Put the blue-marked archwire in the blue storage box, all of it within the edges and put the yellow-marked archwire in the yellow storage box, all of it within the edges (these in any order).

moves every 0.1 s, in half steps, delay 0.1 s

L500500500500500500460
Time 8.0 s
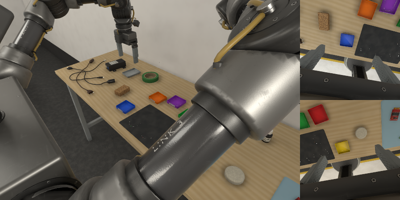C537 R558591358500600500566500425110e535521300 L467591457500600500566500425110e409521435

R504500489 L503502495500504500460
R513500472e502488473 L509506485500512500460
R526498449e501476453 L515510473499522498500e501494494
R537498428e499468437 L519514462500532497500
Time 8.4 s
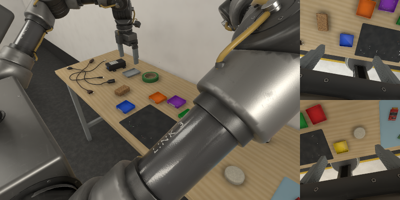C537 R559591354500600500566500425110e535520298 L468592455500600500562500421110e409521435

R542498414e503472429 L524518453500536497500
R544500410e509484427 L529524447500538497460
R545500411e513496429 L534528443499538498460
R546500413e512500435 L539530439499540498460
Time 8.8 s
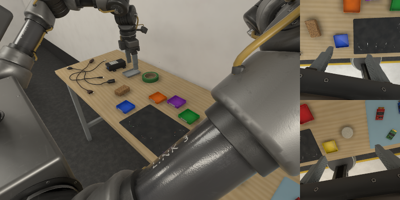C537 R568591338500600500566500425110e536515284 L473596446502600500541499409067e410520434

R545500414e510502439 L539530436500540497460
R543500413e508502443 L536530436500538497465
R536500423 L536530436500538497500
R530498441 L536530436500538497500
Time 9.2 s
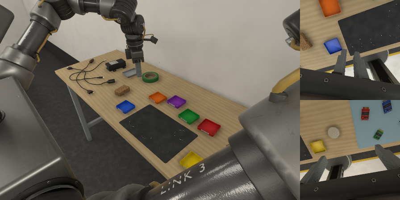C537 R577591320500600500566500425110e539516271 L481602433502600500514499401011e416522433

R520500464 L537530438500538497500
L537530438500538497500
R500500497 L537530438500538497500
L536532436500540497500
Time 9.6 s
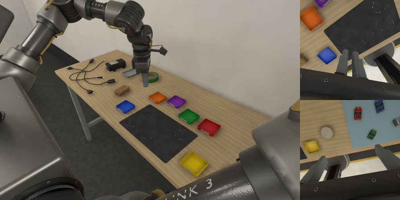C537 R580591314500600500566500425110e539516266 L488607422504600499491500400010e424524430

L536530436500540497500e542508472
L536530436500538497500e542506469
L536528436500538497500
L536530436502538496500
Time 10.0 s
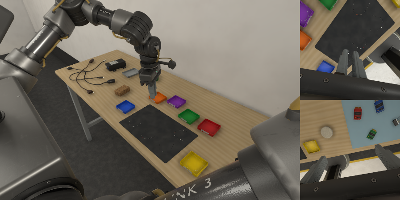C537 R580591314500600500566500425110e539516266 L495614409505600499465501406010e433526424

L537530438502538496500
L536530436503538498500
L536530436503538498500
L536530436502538496500
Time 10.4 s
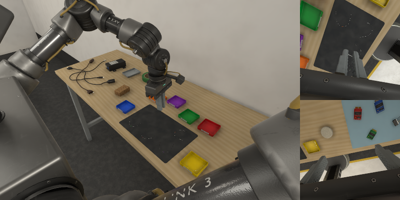C537 R580591314500600500566500425110e539516266 L503620397506600499441503419010e442529418

L536530436500538497500e541514455
L537530438502538496500
L537530438503538498500
L536530436503540498500
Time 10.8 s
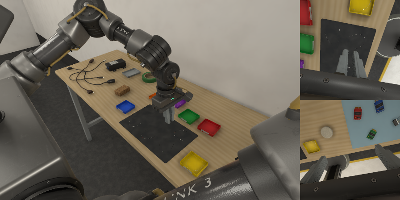C537 R580591314500600500566500425110e539516266 L511627382508600498420505440010e451532408

L536532436503540498500
L536536439502538496500
L533538441502538496500
L531540445502538496500
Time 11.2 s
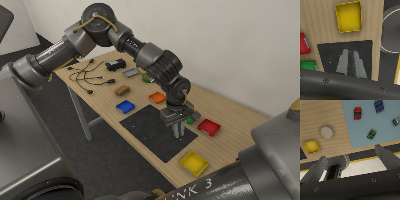C537 R580591314500600500566500425110e539516266 L518633370509600498407507464010e459537398

L529542449503538495500
L525542457505538496500e527542466
L520540467505538496500e522546480
L516536475503538498500e517544489
